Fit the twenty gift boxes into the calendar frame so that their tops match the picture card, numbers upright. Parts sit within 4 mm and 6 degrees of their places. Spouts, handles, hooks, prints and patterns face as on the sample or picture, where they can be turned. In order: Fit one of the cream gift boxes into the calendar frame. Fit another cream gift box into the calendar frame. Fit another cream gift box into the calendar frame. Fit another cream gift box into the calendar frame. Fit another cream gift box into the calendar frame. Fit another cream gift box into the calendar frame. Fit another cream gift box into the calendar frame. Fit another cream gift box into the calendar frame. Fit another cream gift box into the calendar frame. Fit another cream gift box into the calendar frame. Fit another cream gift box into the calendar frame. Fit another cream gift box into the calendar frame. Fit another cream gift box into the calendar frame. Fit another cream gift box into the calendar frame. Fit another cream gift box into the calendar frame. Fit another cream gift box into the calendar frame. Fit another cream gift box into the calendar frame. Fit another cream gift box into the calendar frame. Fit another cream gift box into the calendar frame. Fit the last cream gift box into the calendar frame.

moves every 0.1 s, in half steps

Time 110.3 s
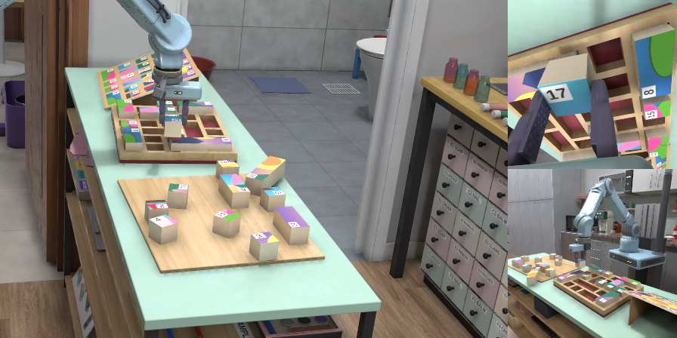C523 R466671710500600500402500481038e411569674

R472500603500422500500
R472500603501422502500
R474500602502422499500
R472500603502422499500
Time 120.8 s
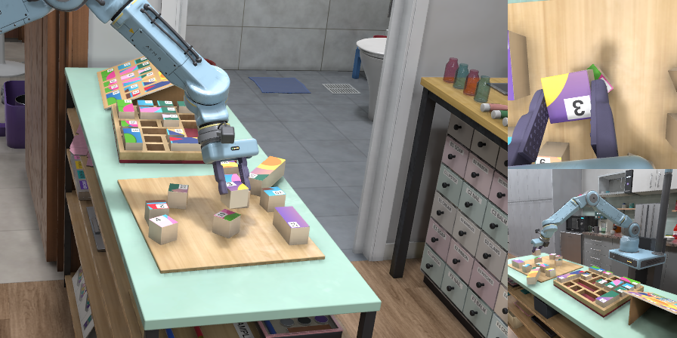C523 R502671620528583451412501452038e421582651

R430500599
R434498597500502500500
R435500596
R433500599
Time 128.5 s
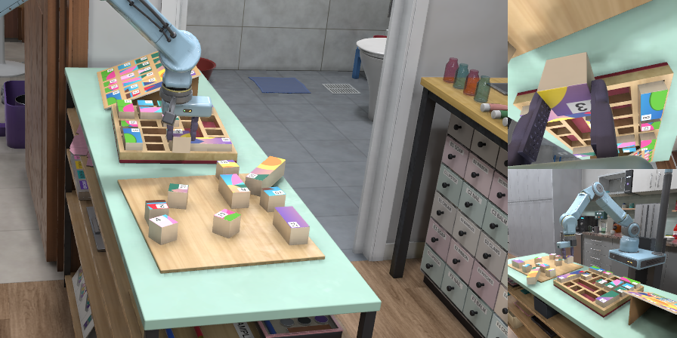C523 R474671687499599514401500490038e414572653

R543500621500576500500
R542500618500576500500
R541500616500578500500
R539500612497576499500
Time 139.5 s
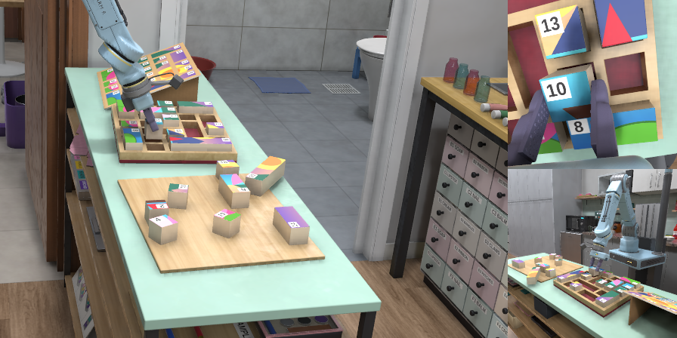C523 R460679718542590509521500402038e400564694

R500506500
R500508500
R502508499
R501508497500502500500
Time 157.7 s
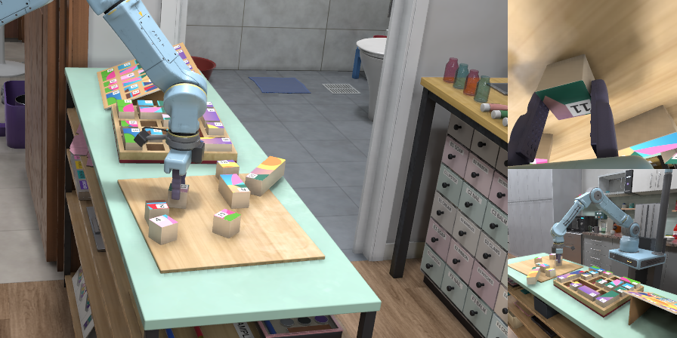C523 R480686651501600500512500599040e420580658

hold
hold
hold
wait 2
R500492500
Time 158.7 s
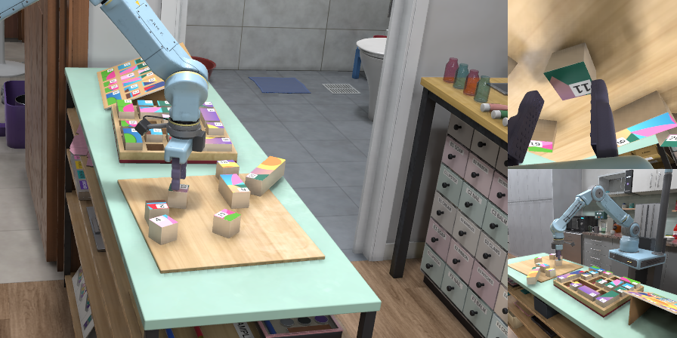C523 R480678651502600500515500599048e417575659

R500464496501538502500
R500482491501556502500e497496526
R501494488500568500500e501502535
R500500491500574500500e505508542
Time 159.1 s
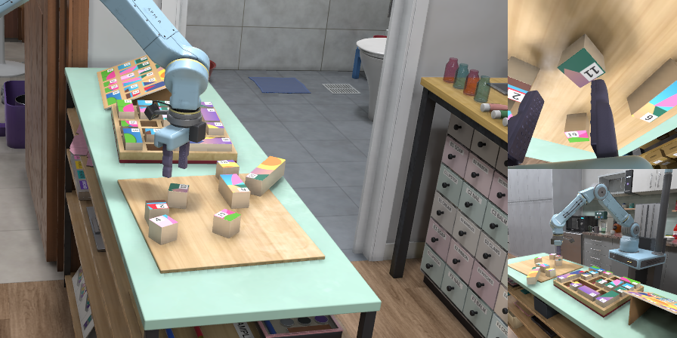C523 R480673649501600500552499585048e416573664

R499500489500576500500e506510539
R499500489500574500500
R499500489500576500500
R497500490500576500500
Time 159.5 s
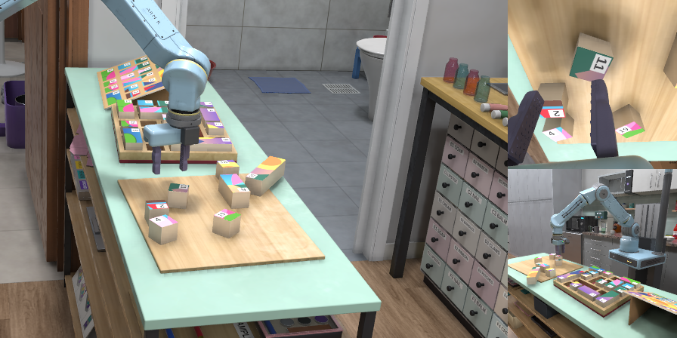C523 R480673647501600500591499542048e417575671

R498500492501576502500
R497500490501576502500
R500500491500576500500
R500500491500576500500
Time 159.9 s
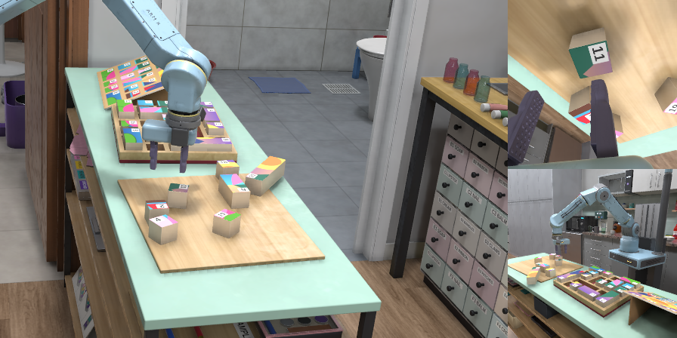C523 R480673645500600500599500486048e418577674

R500500491500576500500
R500500491500578500500
R498500492500576500500
R500502491500578500500
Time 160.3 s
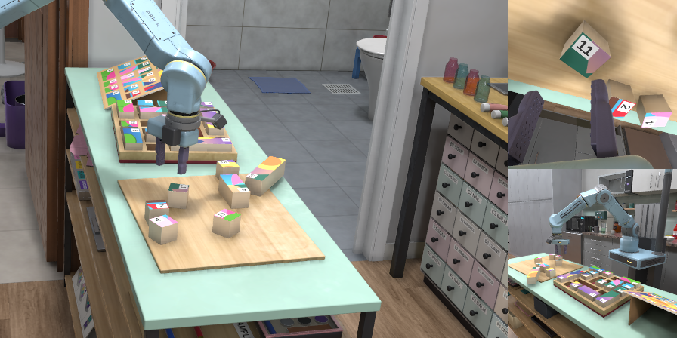C523 R480673643500600500575500434048e419580678

R499500489502578499500
R500500491502576499500
R500502491500572500500
R501506493500564500500
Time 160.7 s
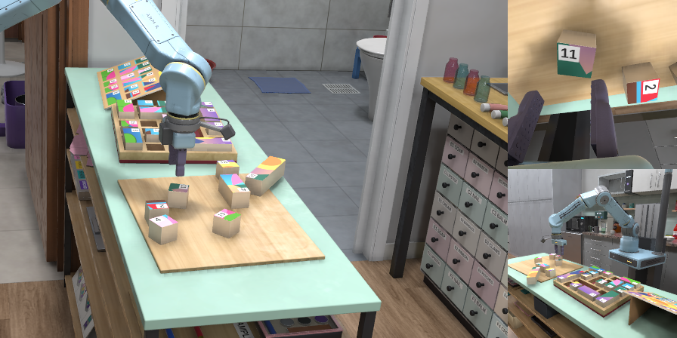C523 R480673641500600500526500404048e420582680

R499510494500552500500
R500520496500534500500
R501526497500516500500
R499522498
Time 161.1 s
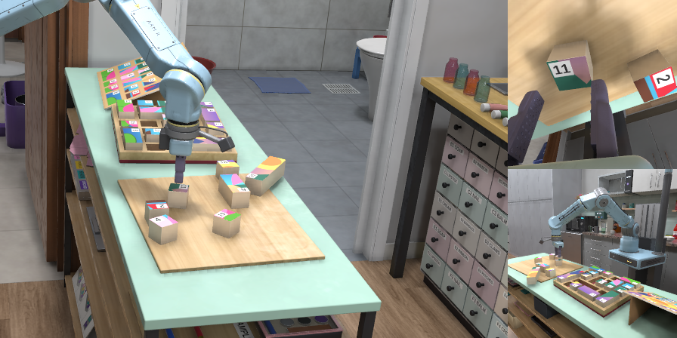C523 R480677640500600500499500400048e422585680

R500514500
hold
hold
hold
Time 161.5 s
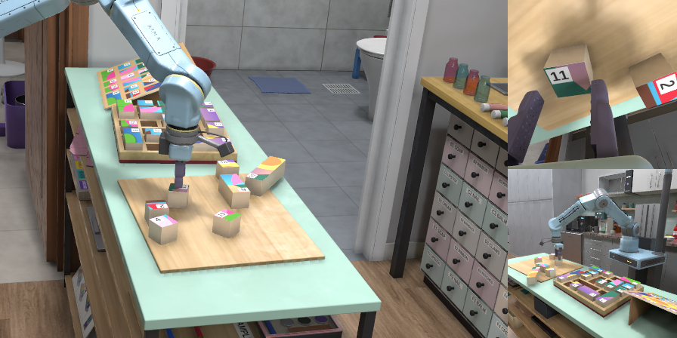C523 R480679640500600500499500400048e422586680

R497506499499502498500
R497512499
R498518501
R500524500
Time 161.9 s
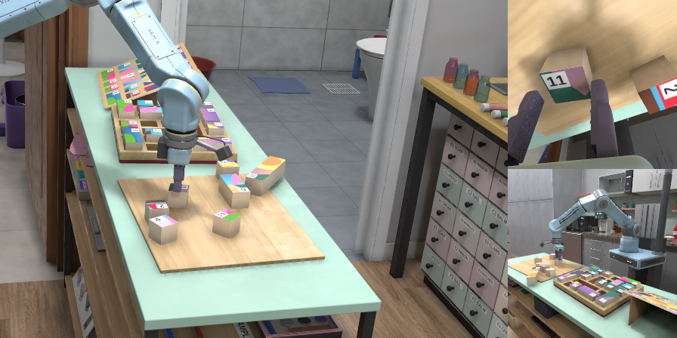C523 R479682640501600500498500400048e423587681

R501524502
R500518504500500500493
R500512504
R500506504500500500489
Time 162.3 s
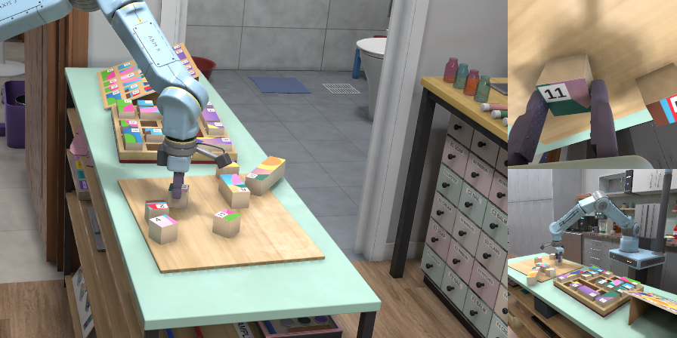C523 R480686641501600500498500400039e424590681

hold
hold
hold
R500500500500500500494
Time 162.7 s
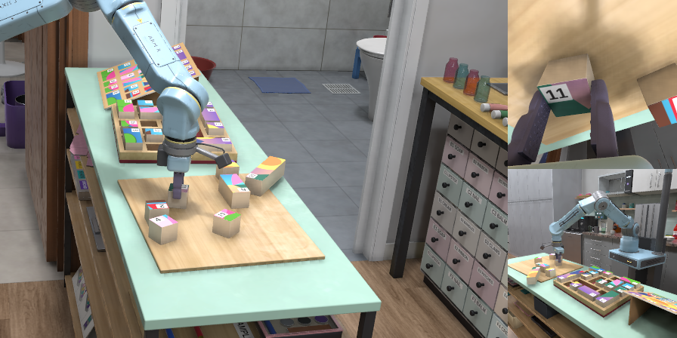C523 R479686641501600500498500400039e424590681

hold
R500496500
R500490500
R500480500
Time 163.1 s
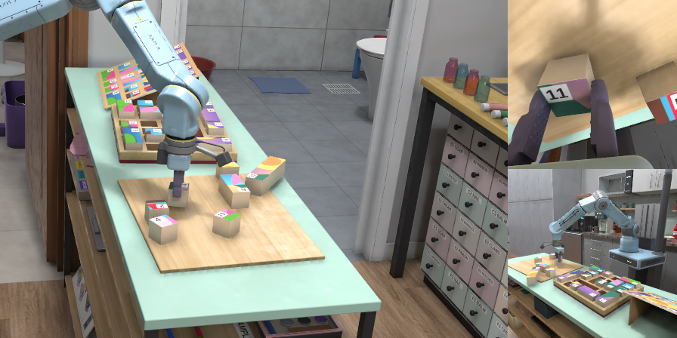C523 R479684641501600500498500400038e424589681

R500460500
R501440502
R501440511
R499454525500498500500
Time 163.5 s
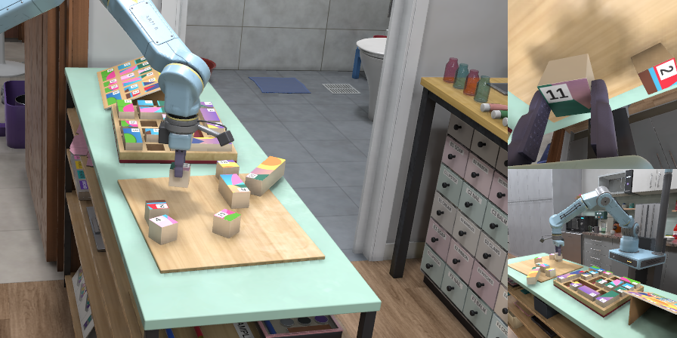C523 R480673643501600500498500400038e420583682

R499474554500496500500
R499490580500496500500
R501498602501494502500
R500500614501494502500
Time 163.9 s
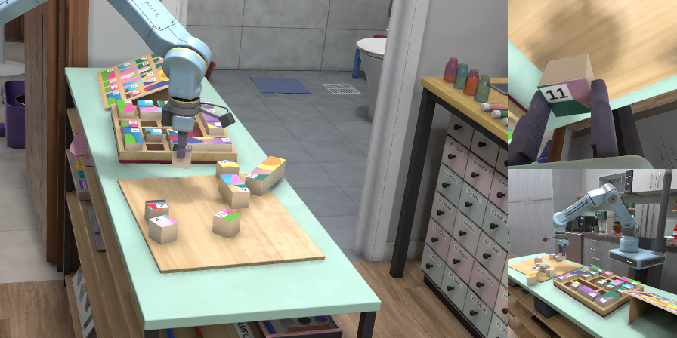C523 R479670661501600500502500400038e415580691

R500500618500494500500
R498500619500494500500
R498500619500494500500
R501502615500494500500
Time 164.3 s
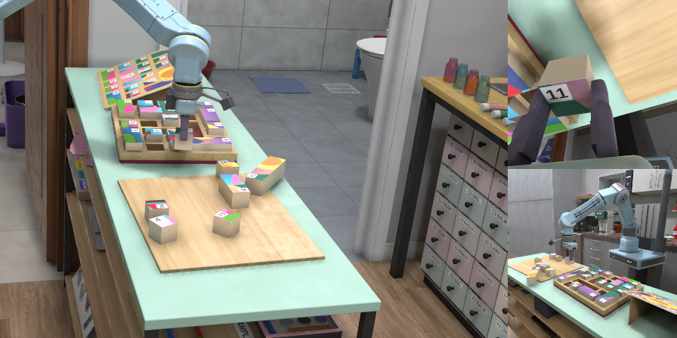C523 R479671687500600500507500400038e410581704

R501500615500492500500
R500500618500492500500
R499498621502494499500
R498500619502494499500
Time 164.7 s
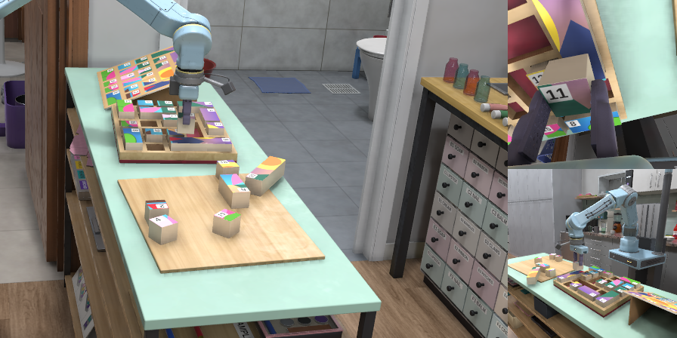C523 R478671713501600500512500401038e405584715

R499500616500494500500
R501500615500494500500
R500500620500494500500
R500500618502494499500
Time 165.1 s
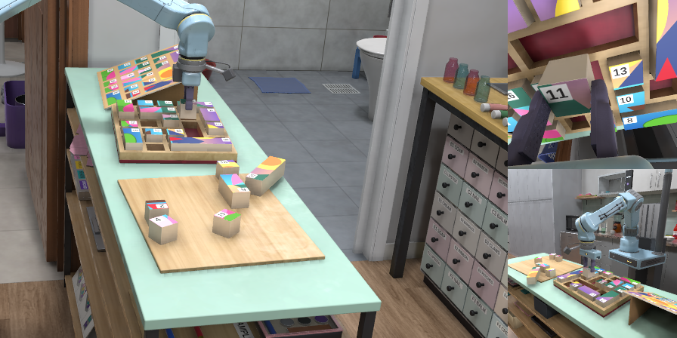C523 R478671739501600500516500401038e402591724

R498500614503494501500
R499502603501494502500
R500510582500494500500
R500520555
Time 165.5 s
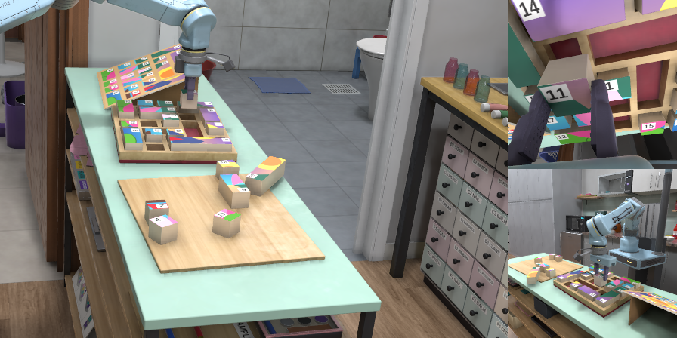C523 R477672759500600500520500402038e403601729

R501530529
R501536511
R501528502
R500516500
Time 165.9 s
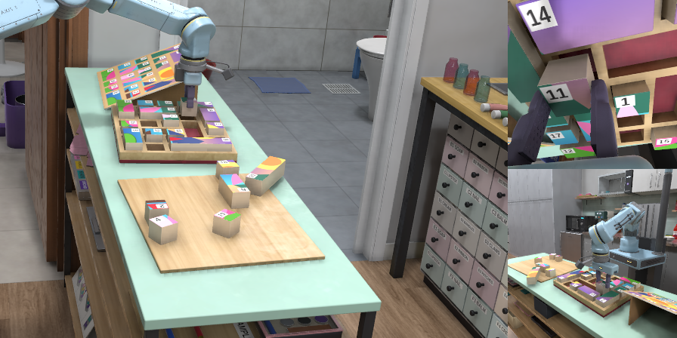C523 R477678762500600500520500402038e405607731

hold
hold
hold
hold
R499502498500498500500
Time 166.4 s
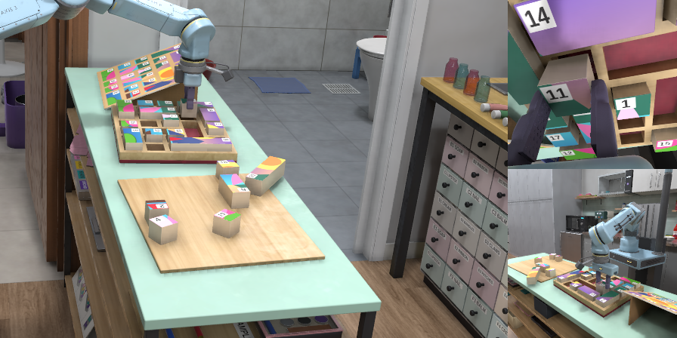C523 R477679762500600501521500402038e405607731

R500502496
R501504497
R499504498
R500506500
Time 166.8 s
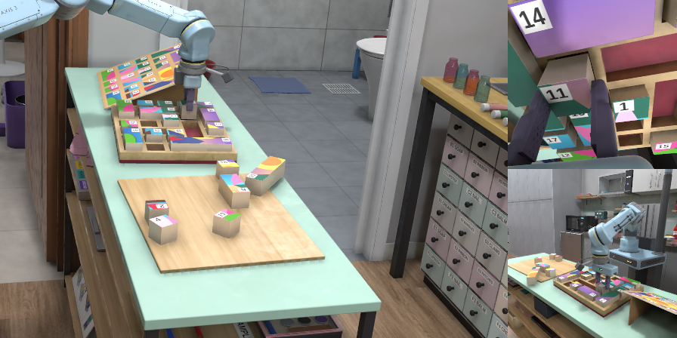C523 R477680761500600500521500402038e405607731

R500506500
R500508500
R500508500
R500510500
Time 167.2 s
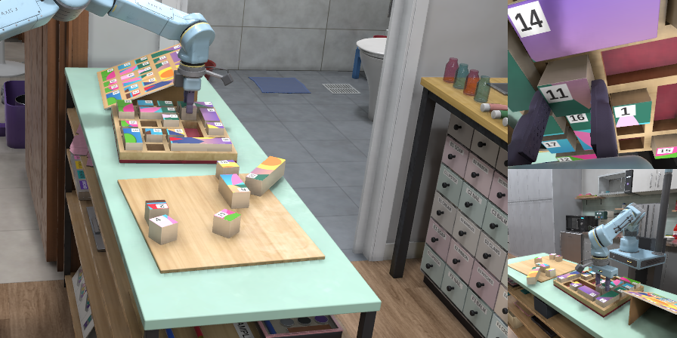C523 R477682761500600501521500402038e405608731

R500510500
R500510500
R500510500
R500510500
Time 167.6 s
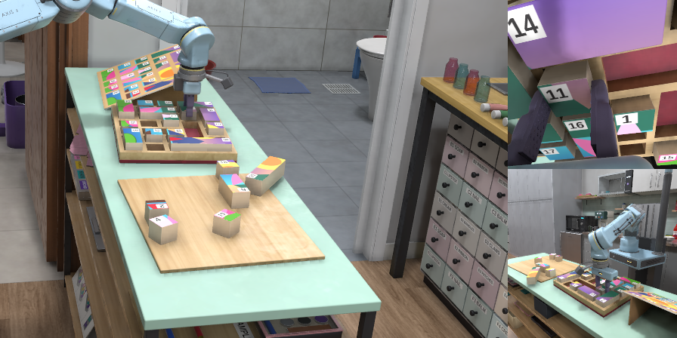C523 R477684761500600501521500402038e405609731

R500508500500500500510
R500506500
hold
R499500503
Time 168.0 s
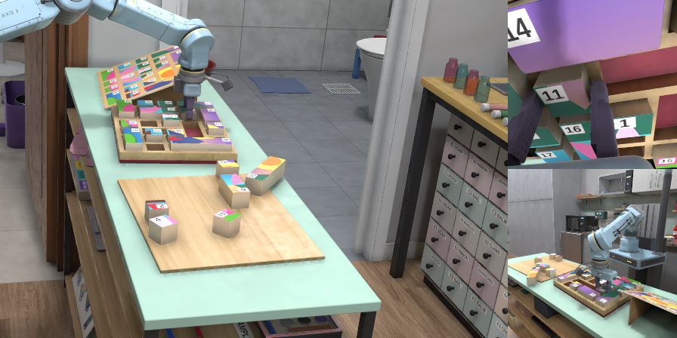C523 R477685761500600500521500402046e405610731

hold
R500500504500500500494
hold
R499500503
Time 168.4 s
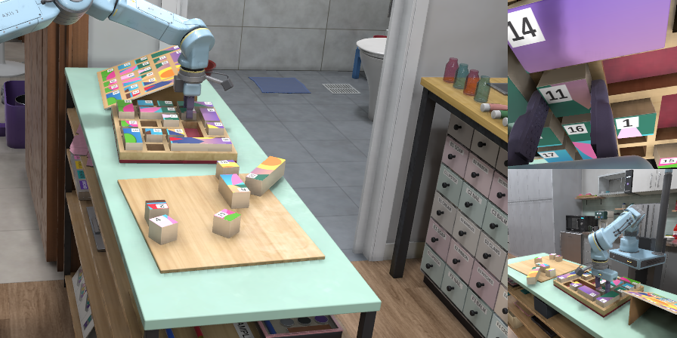C523 R477685761500600500521500402040e405610732

hold
R500498500
R500492500
R501480497
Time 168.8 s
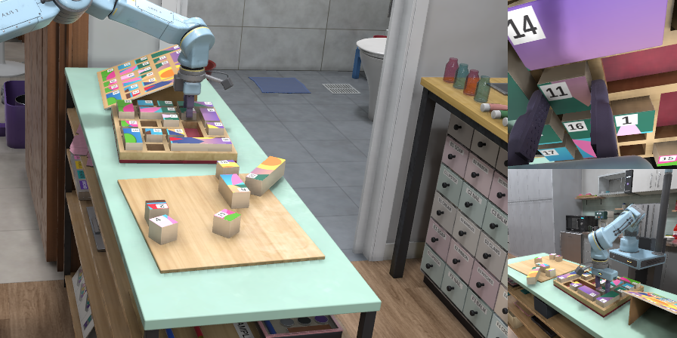C523 R477684761500600500521500402040e405610731

R503462492
R506448481500498500500
R513452458
R522468431500496500508
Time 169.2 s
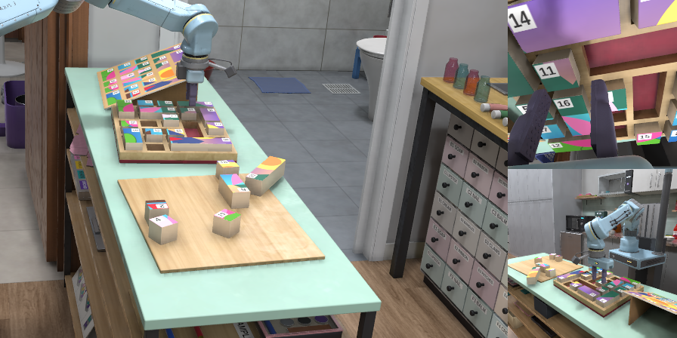C523 R479674754501600500523500403040e405603729

R531486407500494500500
R537496393500492500500
R539500383500492500500
R540500381500492500500
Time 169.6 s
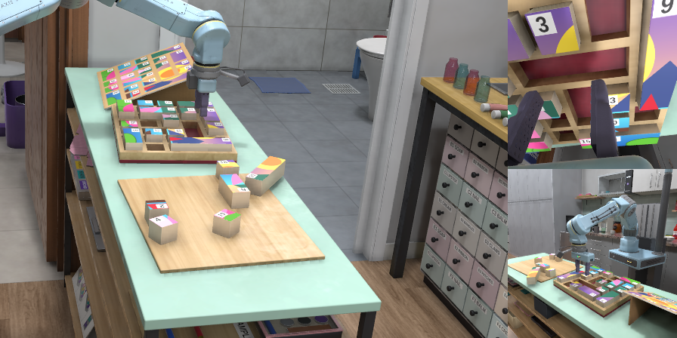C523 R488673731501600501528501404048e410598720

R538500386498492501500
R540502385498492501500
R539500383500492500500
R539500383500492500500
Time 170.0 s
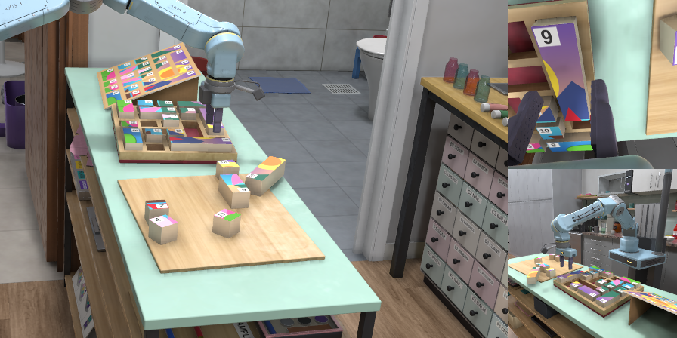C523 R497673705500600500534500406048e418597707

R539500388500492500500
R536502391500494500500
R531506403500494500500
R526512425
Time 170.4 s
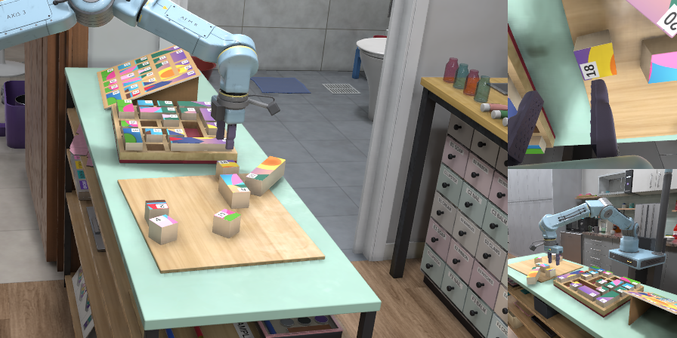C523 R504674683500600501539500408048e425601693

R518522454499498498500
R508526476499498498500
R501520493
R501514497
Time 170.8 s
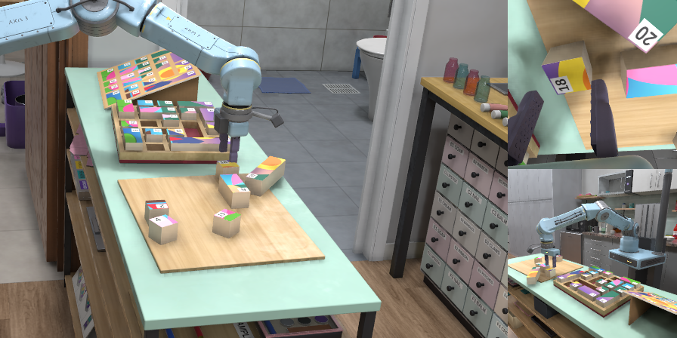C523 R506679678501600500540500408048e428604689

hold
hold
hold
hold
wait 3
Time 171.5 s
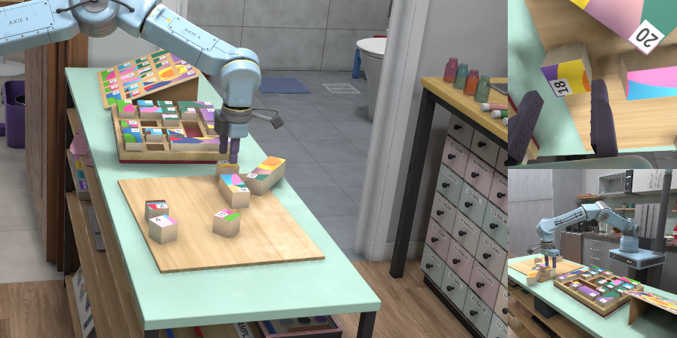C523 R506679678501600500540500408048e428605689

R501506502499500503500
R504512503499498503500
R503520501
R500524500
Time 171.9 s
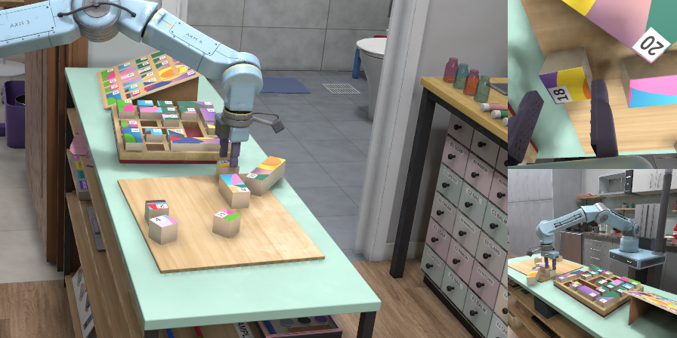C523 R506682679500600500541500409048e429607689

R499524503
R497518504500500500492
R497510504
R499506503500500500488
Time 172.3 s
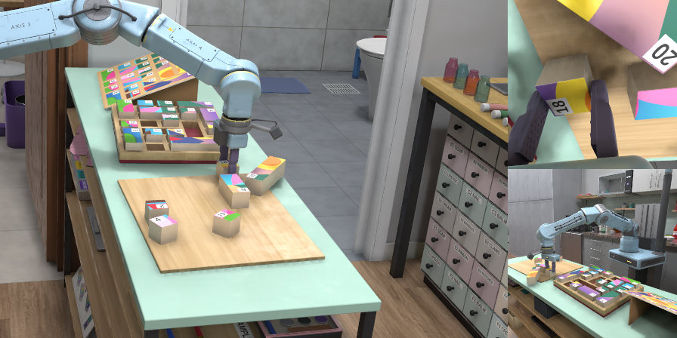C523 R506686679500600500540500409039e429609690

hold
R501502502500500500494
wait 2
R500500500
R500498500
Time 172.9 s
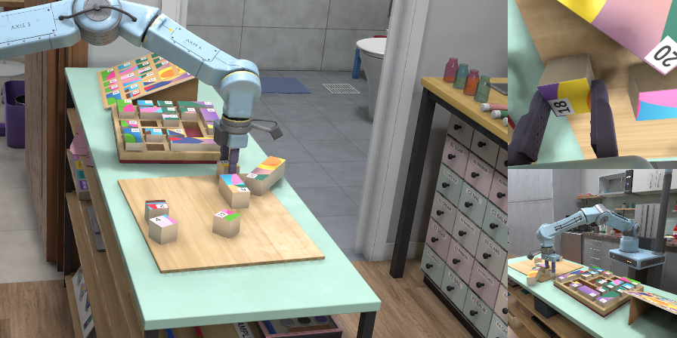C523 R506686680500600500541500409038e429609690

R500492500
R500480500
R500458500
R498438501500502500500
